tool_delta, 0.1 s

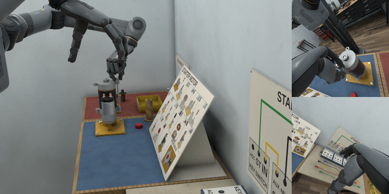R -119 175 870, 0 100 0, 100 0 -6, 96, tips 17 -13 122, 29 106 123, 6 107 125, -18 107 121. L -134 398 1522, 1 100 -1, 76 0 65, 0, tips 16 -36 123, 25 -59 124, 6 -45 63, -14 -42 57. Base. Camera 1461, -1 31 95, 100 5 0

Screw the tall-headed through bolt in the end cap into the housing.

R499501500 L499500500500500491501t500501500i500499500m500500501r500501500
